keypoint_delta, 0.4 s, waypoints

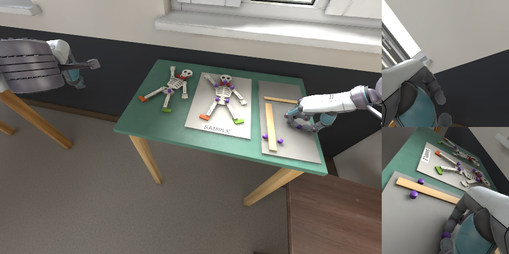R 391 468 338, -1 100 0, -85 0 52, 2, tips 24 42 133, 27 74 134, 9 55 81. L -371 322 442, -21 91 37, 44 42 -79, 8, tips 25 -38 133, 26 -79 136, 9 -54 93. Base. Camera 471, 0 81 59, 100 0 0

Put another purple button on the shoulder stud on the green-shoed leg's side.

R498480501496500503504500498t501503499i501497499m500500500 L500500500502502497498498504t500500500m500500500
